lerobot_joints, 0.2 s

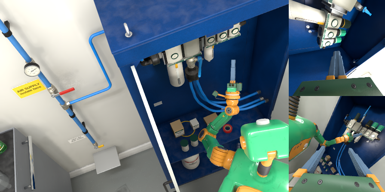R joints 43 36 15 117 -52 89 -41, 280 -85 676, 0 100 -7, 91 3 41, 80. L joints 37 32 -15 122 -43 -45 -24, 480 262 769, 73 24 64, -66 -3 75, 0. Torso joints 757. Camera -425 13 1874, 43 41 -80, 45 -87 -20
{"right_j1.pos": 43.0, "right_j2.pos": 36.4, "right_j3.pos": 15.0, "right_j4.pos": 117.3, "right_j5.pos": -52.4, "right_j6.pos": 88.9, "right_j7.pos": -40.7, "right_grip.pos": 100, "left_j1.pos": 36.9, "left_j2.pos": 32.4, "left_j3.pos": -14.9, "left_j4.pos": 122.1, "left_j5.pos": -43.2, "left_j6.pos": -44.9, "left_j7.pos": -23.7, "left_grip.pos": 0, "t1.pos": 757.4}

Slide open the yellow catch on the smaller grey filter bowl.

{"right_j1.pos": 43.1, "right_j2.pos": 36.4, "right_j3.pos": 15.0, "right_j4.pos": 117.3, "right_j5.pos": -52.3, "right_j6.pos": 88.9, "right_j7.pos": -40.6, "right_grip.pos": 100, "left_j1.pos": 43.0, "left_j2.pos": 17.4, "left_j3.pos": -15.1, "left_j4.pos": 111.1, "left_j5.pos": -57.9, "left_j6.pos": -48.6, "left_j7.pos": -13.8, "left_grip.pos": 0, "t1.pos": 756.9}
